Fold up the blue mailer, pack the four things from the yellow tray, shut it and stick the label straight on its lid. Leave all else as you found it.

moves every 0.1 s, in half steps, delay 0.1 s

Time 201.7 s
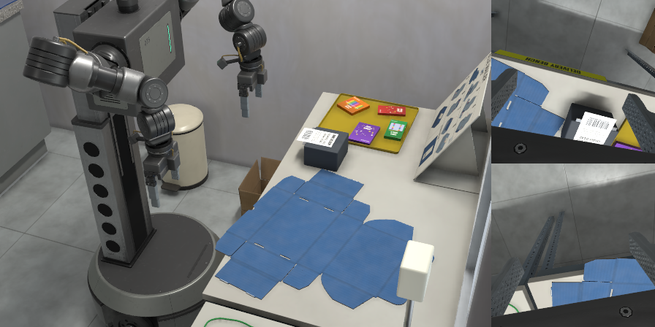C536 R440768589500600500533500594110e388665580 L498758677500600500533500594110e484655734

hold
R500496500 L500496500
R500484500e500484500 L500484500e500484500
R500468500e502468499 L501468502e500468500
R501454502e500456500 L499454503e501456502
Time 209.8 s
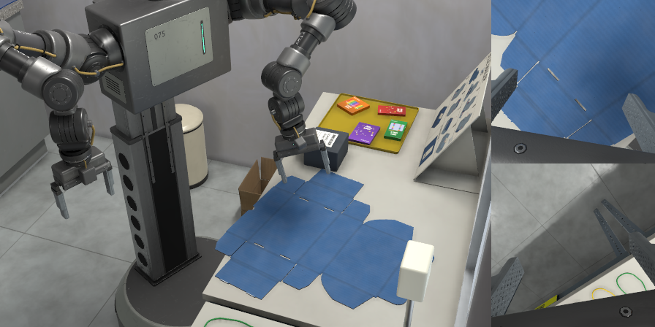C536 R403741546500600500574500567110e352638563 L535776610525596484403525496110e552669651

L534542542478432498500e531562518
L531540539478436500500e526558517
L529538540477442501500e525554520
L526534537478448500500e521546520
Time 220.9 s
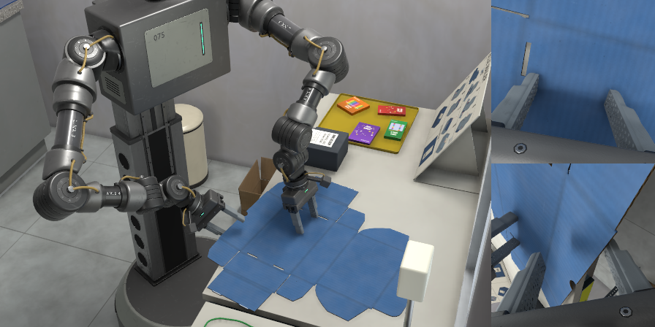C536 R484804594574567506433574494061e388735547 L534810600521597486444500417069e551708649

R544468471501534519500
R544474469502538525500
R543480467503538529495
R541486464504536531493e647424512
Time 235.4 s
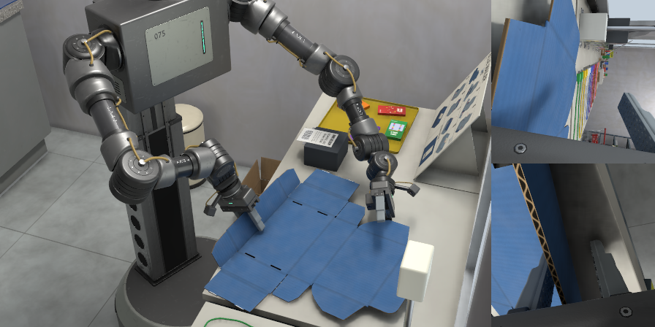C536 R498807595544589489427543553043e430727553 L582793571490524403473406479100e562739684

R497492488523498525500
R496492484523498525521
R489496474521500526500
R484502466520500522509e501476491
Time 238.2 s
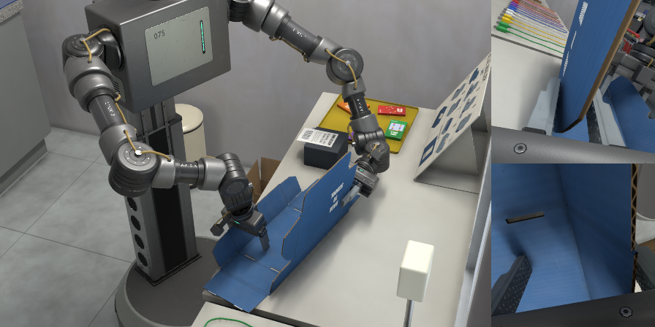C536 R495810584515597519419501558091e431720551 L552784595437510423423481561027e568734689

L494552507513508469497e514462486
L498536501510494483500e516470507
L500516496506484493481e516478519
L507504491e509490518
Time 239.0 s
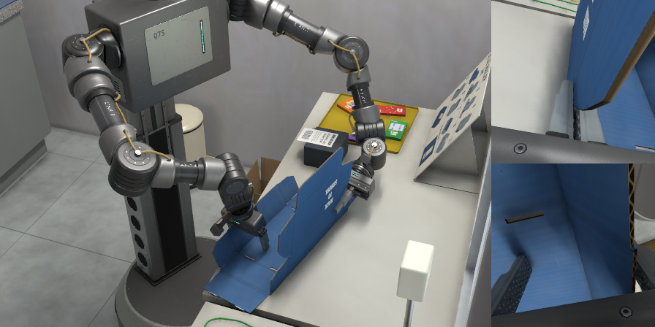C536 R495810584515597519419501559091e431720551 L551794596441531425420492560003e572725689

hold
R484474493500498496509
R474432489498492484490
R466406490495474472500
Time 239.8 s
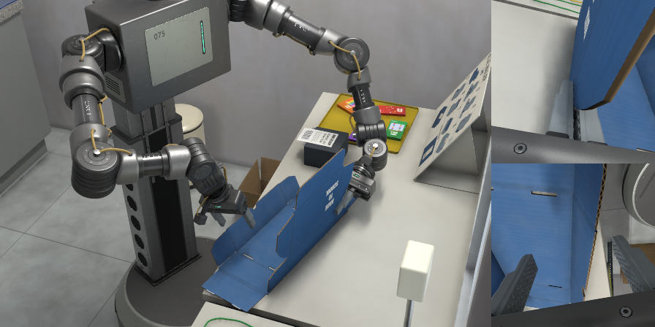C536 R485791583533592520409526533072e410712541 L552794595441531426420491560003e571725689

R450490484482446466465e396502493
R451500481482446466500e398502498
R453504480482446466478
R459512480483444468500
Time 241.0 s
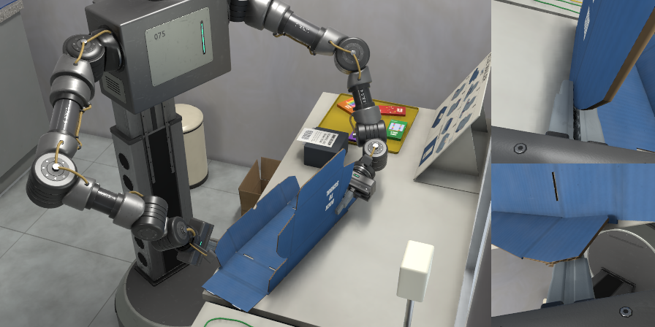C536 R474802569545573551466567435000e389718541 L552794595441531426420491560003e572725689

R583476523e568492503
R567488553500500500500
R545498568
R516510571
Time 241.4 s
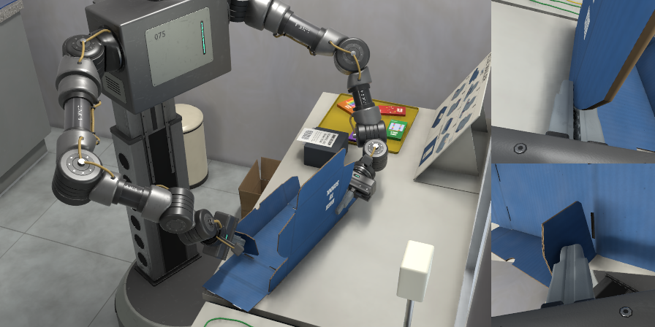C536 R490797572544573551466567434000e403717541 L552794595441530425420491560003e571725689

R498516559
R493512537
hold
hold
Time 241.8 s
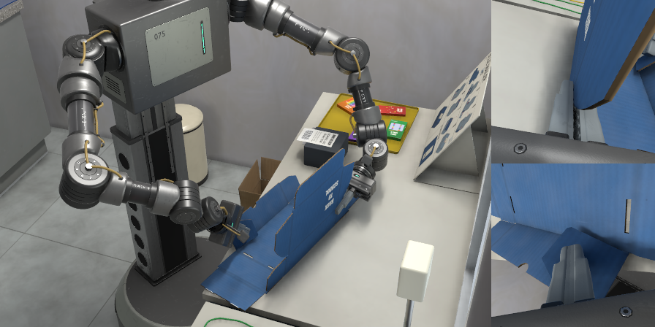C536 R492800584545573551466567434000e404721543 L552794595440531426421491560003e571725689

hold
hold
hold
hold
R500500494
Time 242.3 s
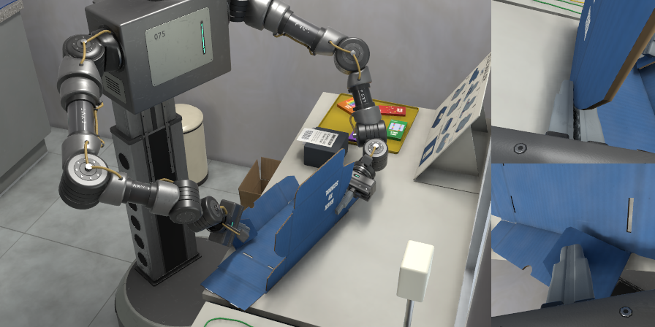C536 R492800584545573551466567434000e404721543 L552794595440531426421491560003e571725689

R494492459
R492484421499498498500
R495484398492494490500
R506488392484486481500
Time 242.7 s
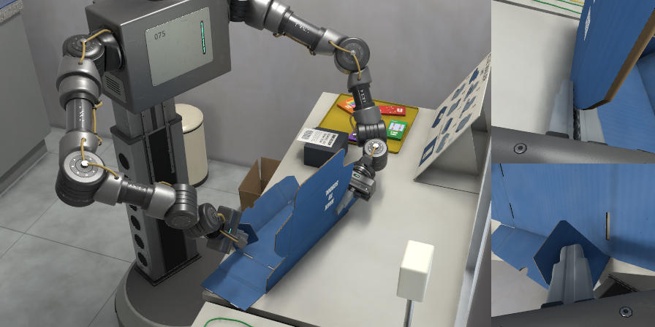C536 R491798574545573551468567433000e403719542 L552794595440531426421491560003e571725689

R517490387475476469500
R526492388468470463500
R539486389463470461500
R549482398462470464500
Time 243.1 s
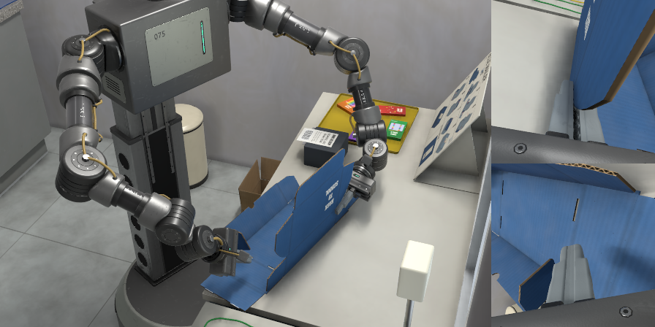C536 R494796550553572546495556418000e404714541 L552794595440531426421491560003e572725689

R564488407459470467500
R577500423455468469500
R579518466458468470500
R572534507463470472500
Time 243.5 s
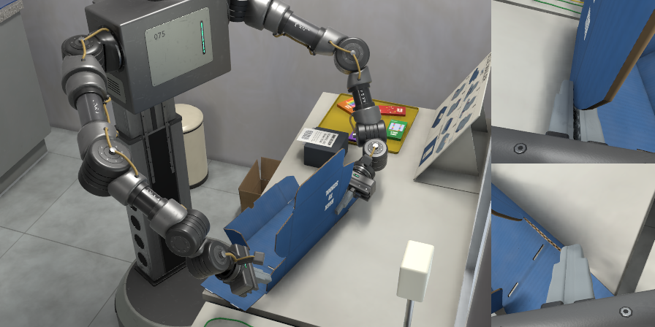C536 R508794532560570537526527407000e418712543 L552794595440531426421491560003e572725689

R539540538475480480500
R506530552483492485500
R471512557493508492500
R453496564497524497500e403490468
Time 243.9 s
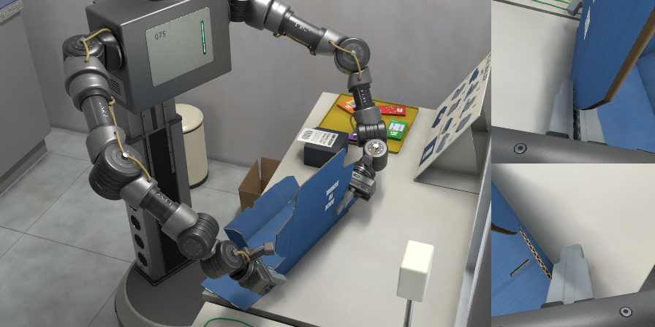C536 R514800540565568533539507408000e422718546 L552794595440531426421491560003e571725689

R464486575500536500500
R489482584502540499500
R527482582502530499500
R554486569500518500500
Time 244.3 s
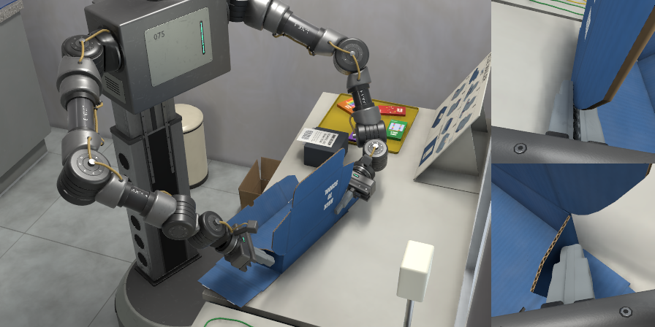C536 R509798555572568515515506401000e406717542 L551794595440530426421491561003e571726689

R566494546
R560502521
R539502506502500499500
R510500498
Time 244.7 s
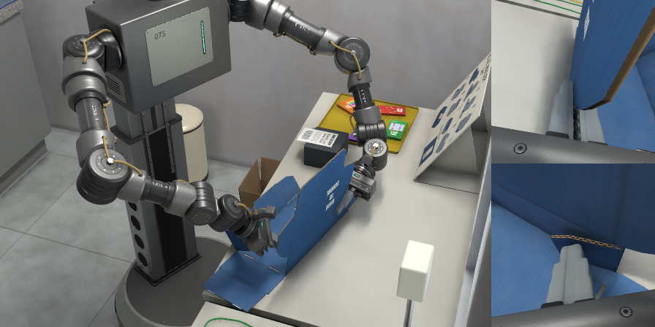C536 R521797563572568512510506401000e415719544 L552794595441531426420490560003e572725689

R469498482
R434498466
R415500455501496502500 L497500499499500498500
R410504454503492503500
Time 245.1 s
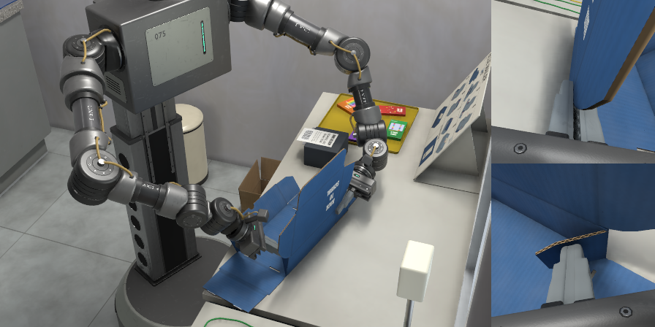C536 R513796558572568512510506401000e410719543 L552794595441531425420491560003e572725689

R411506452504486505500
R409512451507480506500
R409514446507478506500e453474491
R412516443507478506500
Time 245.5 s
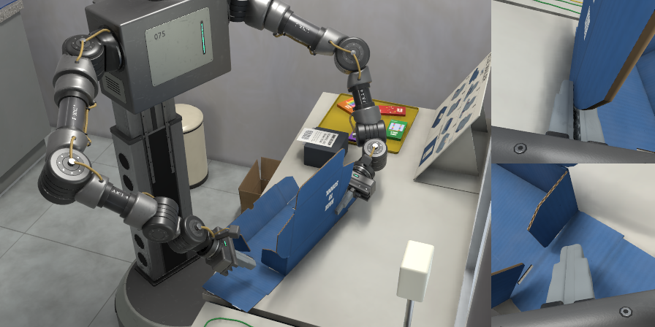C536 R494798548568570522521511403000e395715540 L552794595441531425420491559003e572725689

R418518436507480506500
R423522432509482505500
R437528439508486503500
R451534453505492502500
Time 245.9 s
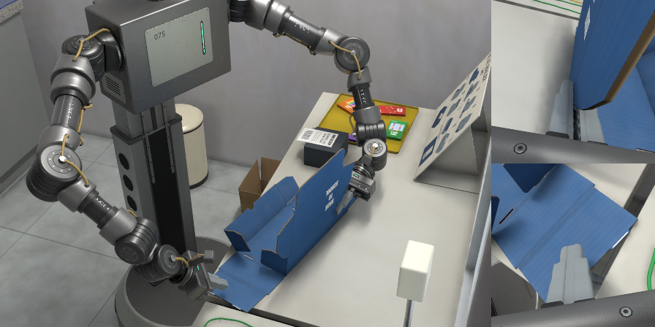C536 R477802535562570535534516407000e390712539 L552794595441531425420491559003e572725689

R473524476501496502500
hold
hold
hold
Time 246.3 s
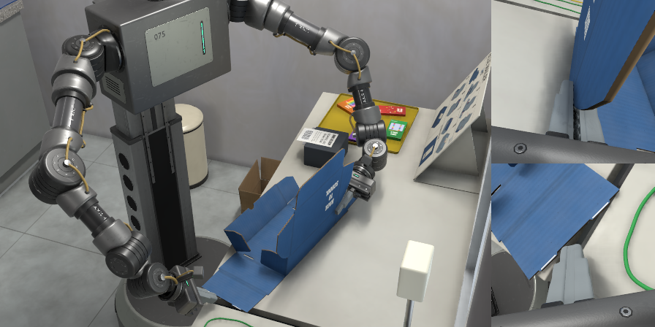C536 R472806530560571537536518408000e391715540 L552794595441531425420491559003e572725689

hold
R499502503 L501494502494500502500
R496504506500502500500 L504488505491500506500
R492504507500504500500 L505484507490500506500
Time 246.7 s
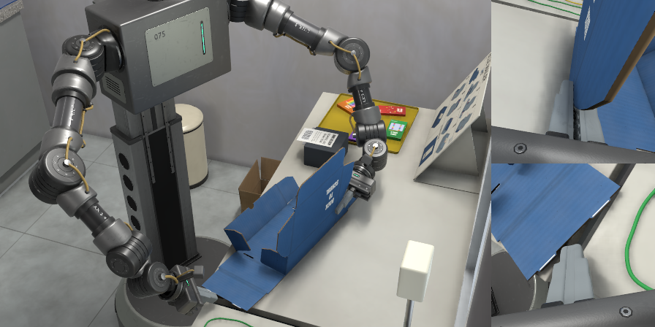C536 R472806531560571537536518408000e391714540 L552793595441529425420491560003e572725689

R494502507 L505484507490500506500e498518522
L502488504
R498500501
L500500500
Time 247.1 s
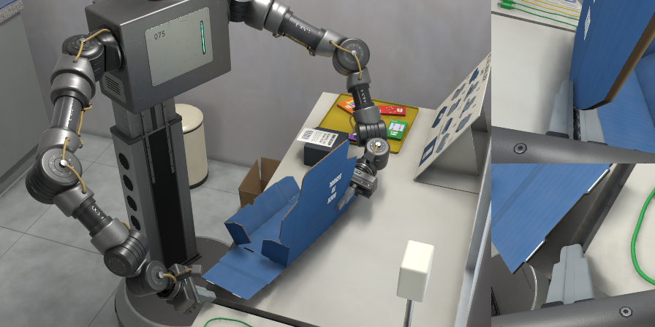C536 R471807532561571536534518408000e389715540 L553791596440523424421491560003e572728693

hold
R502500504
R515500520
R529500540503502501500
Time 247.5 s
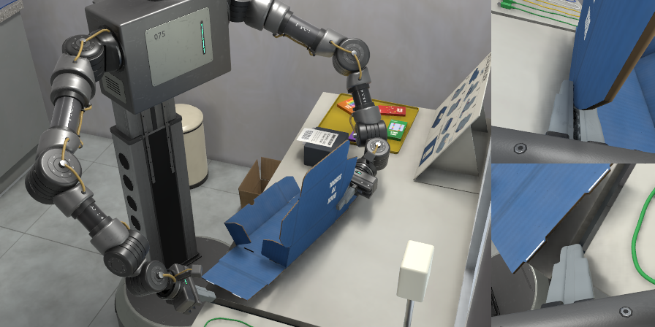C536 R471807532561571536534518408000e389715540 L553791596440523424421491560003e572728693

R537496550512506508500
R538492551522512517500 L500500500
R537476548532518526500 L496504495499500498500
R530464542540524534511 L493510492505500496500
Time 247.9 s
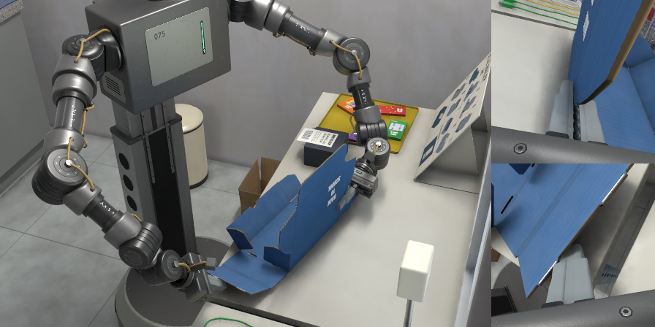C536 R478806542557571540527530408000e393715540 L553791597440524424420491560003e572728693

R528452536542530539500 L489514489507500495500
R524450531541536542531 L488520492509502494500
R520454529538540541500 L491514493
R518462527532542537537 L494506496505500496500
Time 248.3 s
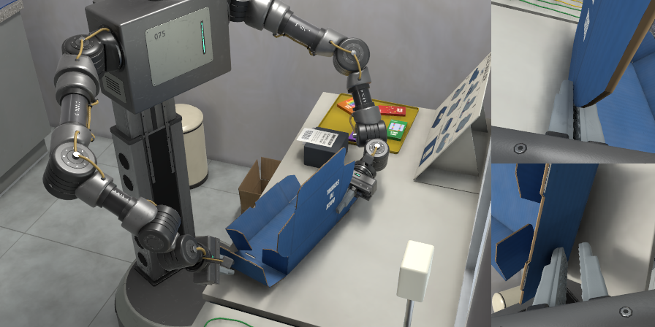C536 R483796548548573549494558419021e399711539 L552794596440528425421491560003e571727691

R516468530525544531500
R516476534521542524514
R518482540512530514500 L496502500500500494500
R527488545507520508509 L494502500496500491500e505494511
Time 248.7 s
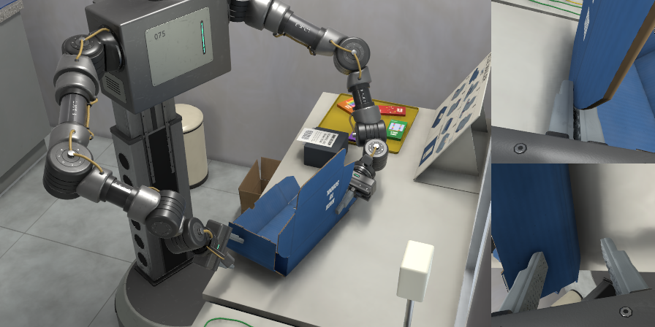C536 R486790555548574548459567437057e398711539 L552794595441530425420491560003e572726690

R528498547502522506500 L494502502493500488500e506496515
R523506547500532506509e494514502 L495500504494500490500
R511510539499544509500e482518503 L497500503497500493500
R502512532500554511510e478522505
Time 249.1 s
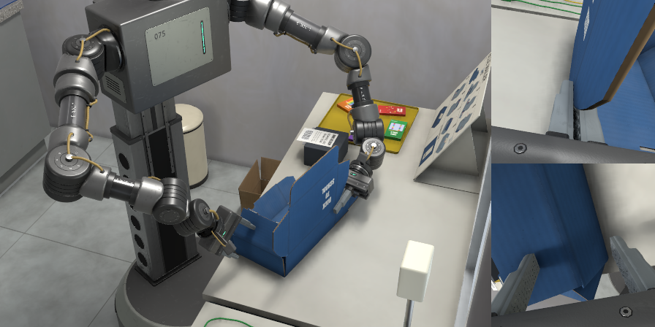C536 R491790564553576539445565448075e397713540 L551794596443530424420499560003e573725692

R493514526501564513500
R490512523501568513512
R488514524503570512500
R488514524503570512513
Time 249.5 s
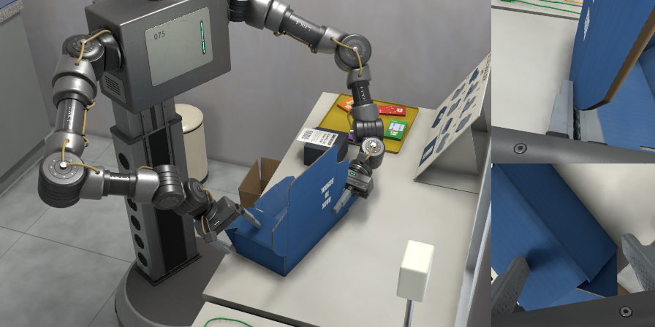C536 R490793570558580513422560480097e393718541 L551794596443531424420500560003e573725693

R487516527501570513500
R489514526500564511500
R492512518501540508500e559502508
R496508506500514504500
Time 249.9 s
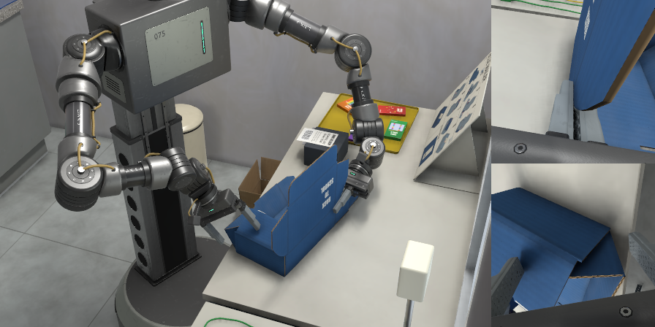C536 R488794575553584488419555520110e401723543 L551794596443531424420500560003e573725692

hold
hold
hold
hold
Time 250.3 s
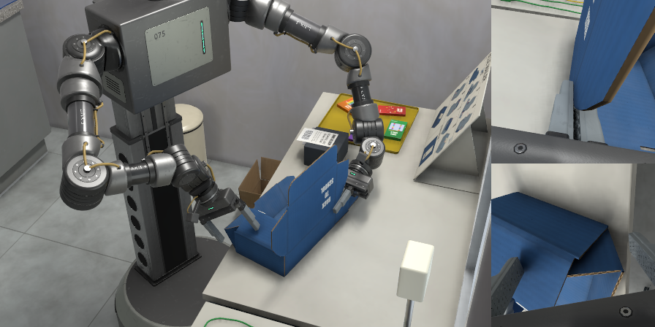C536 R488795575553584486419555522110e404722543 L551794596443531424420500560003e573725692

R502506506499516503500
R505506511498530501491
R511502511500516500500
R514498503500490500481
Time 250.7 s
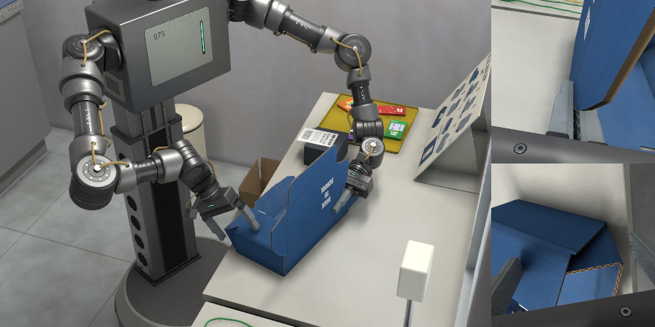C536 R488795577551583479423556532105e409723544 L551794596443531424420500560003e573725693

R512498497498474501500
R511496495498466501490
R515494494500464500500
R516494496501466502495
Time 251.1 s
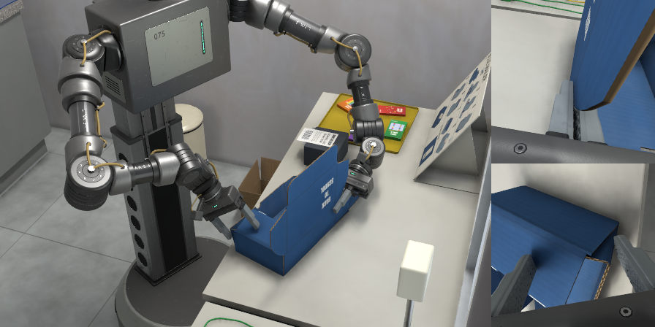C536 R491794576555583487419556518082e406723544 L551794596443531424420500560003e573725692

R513500499502474514500
R507506501502484527496
R503510503502490536500
R503510501501488539509
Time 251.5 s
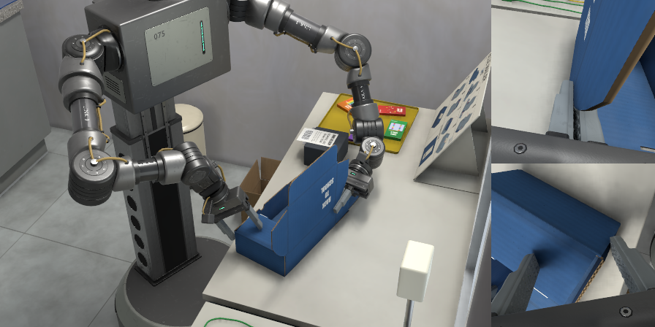C536 R493794576546589497411546505074e409719543 L551794596443531424420500560003e573725693

R497506493498476531500
R492502486496462523496
R500500483492450512500e520474501
R508500484488446503474e513478499
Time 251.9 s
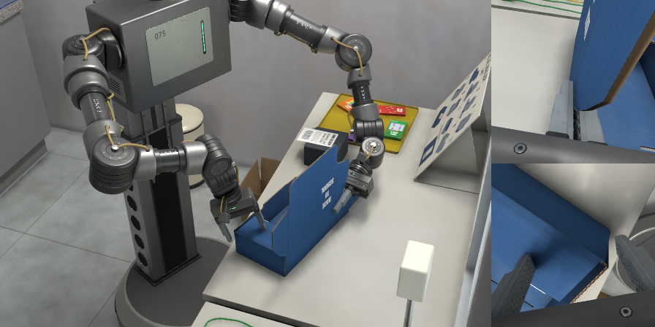C536 R492794575527596503405527485078e421712544 L551794596443531424420499560003e573725692

R514502488487444494500e504486498
R520502490485442491491
R519504492484444493500
R516506496481452497494
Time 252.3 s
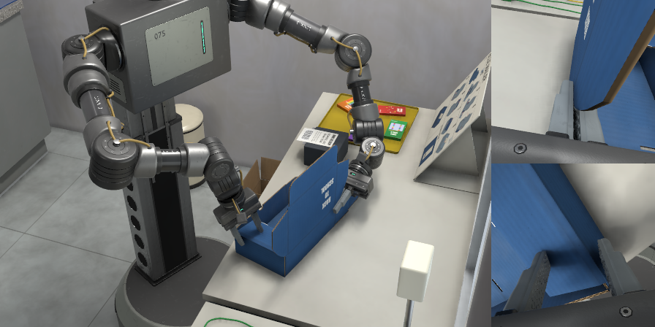C536 R496794572529595505421527445051e423709544 L551794596443531424420500560003e573725692

R512508497477460503500
R513512499475468508496
R508522499471482514500
R506530500468494513497
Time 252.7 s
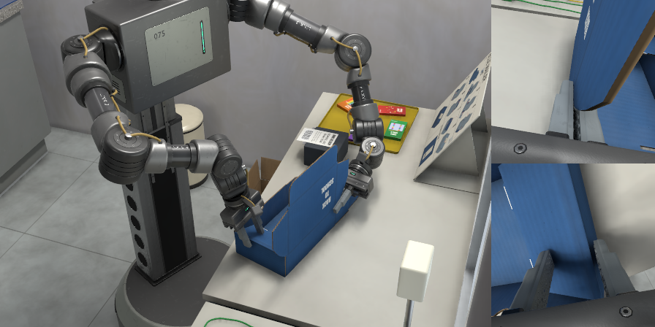C536 R498796571525597497438514423043e429706546 L551794596443531424420500560003e573725693

R504540498476498505500
R504548498487500499497
R501550497495502498505
R501548497499502498508
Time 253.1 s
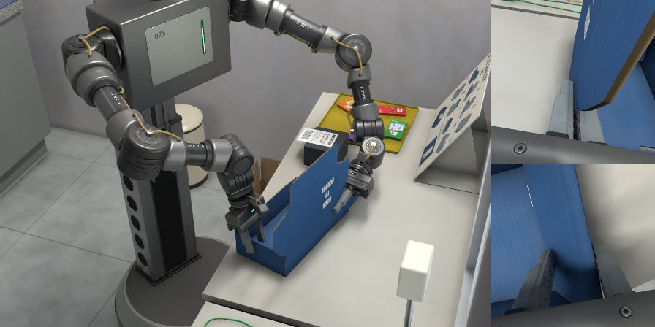C536 R498803571521596483439499421039e438709551 L551794596443531424420500560003e573725692

R501534497
R497516497499500498488
R495504493
R491500489500502500462
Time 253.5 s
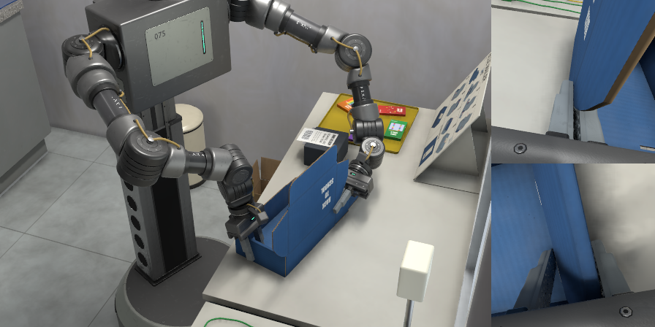C536 R498808570522596483439500420038e437713552 L551794596443531424420500560003e573725692

R491500489
R492500490
hold
R499502498
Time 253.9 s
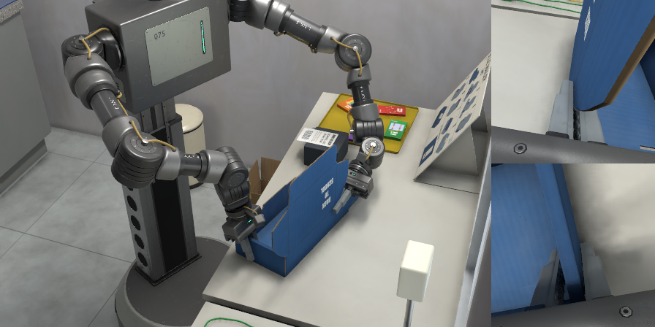C536 R496808568523596484439501421014e435713550 L551794596443531424420500560003e573725692

hold
hold
hold
R503492501500500500500 L497492499
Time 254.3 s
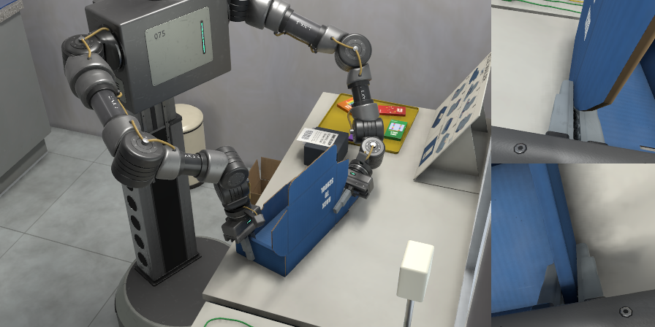C536 R496808568522596483439500421009e435713550 L551794596443531424420500560003e573725692

R503484501 L497484499
R503484503 L497484499
hold
hold
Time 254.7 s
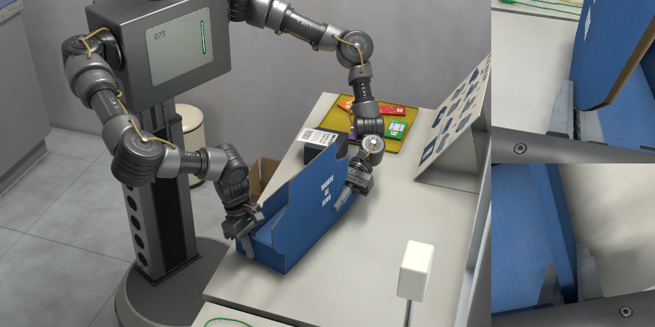C536 R496806568522596483439500421009e435712550 L551792596443532424420500560003e574722693

R503498501
B501500500
B510500497
B525500493
B538500490
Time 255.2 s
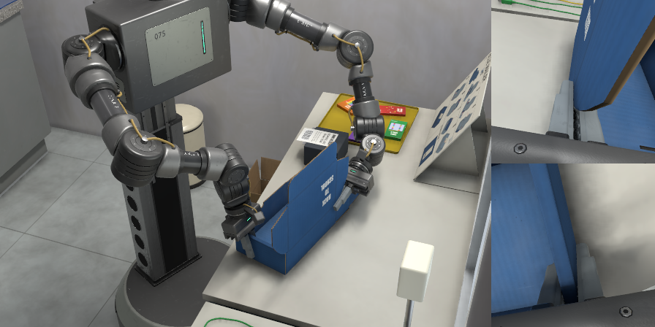C536 R496805567522596483439500421009e435712549 L551791595443531424420500560003e575722692

B543500489
B539500490
B527500492
hold
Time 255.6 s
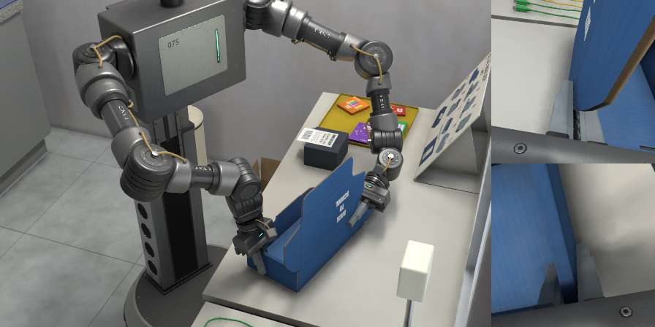C536 R505807551521596483437500423009e442712536 L560793578441532426422499562003e586722675

hold
hold
hold
hold
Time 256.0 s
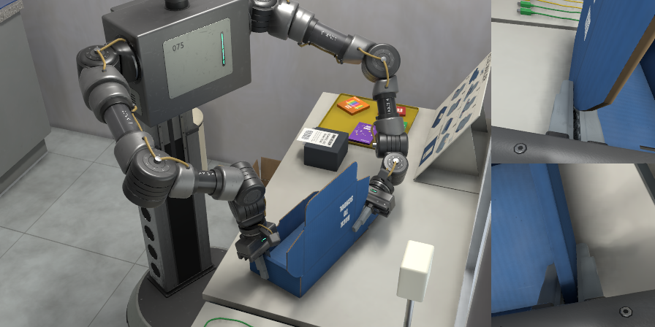C536 R505806550521596482436500423009e442711534 L560792576440531426422500563003e588722672

hold
hold
hold
hold
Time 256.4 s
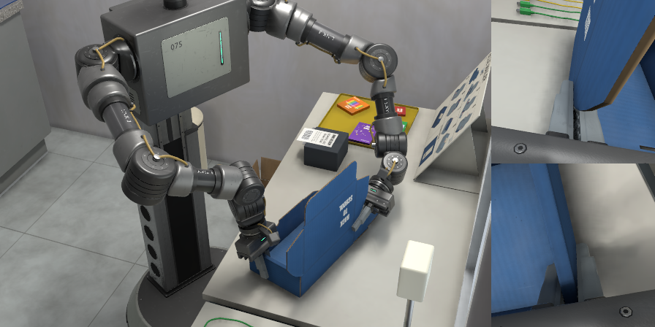C536 R505807549521596482436500423009e443712534 L561792575440532426422499563003e587722672

hold
R503512501 L499512498
R506524498 L500526496
R504520500 L498520496
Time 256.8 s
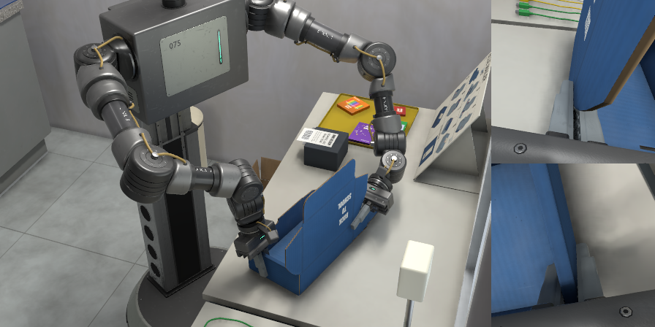C536 R505806550522596482436500423009e443712534 L560792576440531426422500563003e587723672

L497506499498500501527
L497506499500500500500
R501506502
hold
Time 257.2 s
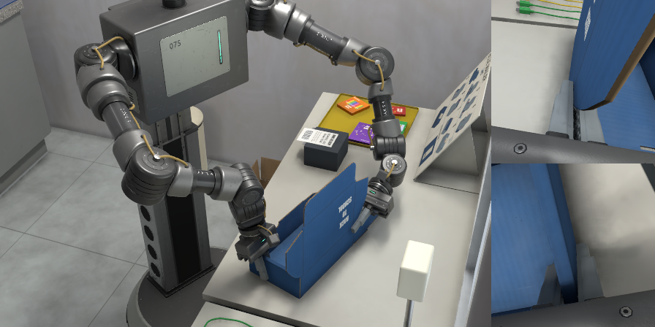C536 R505808550521596482436500423009e443713535 L560794576440531426422500563008e586725671

L500502500
hold
L506498504
L528488525502500499500
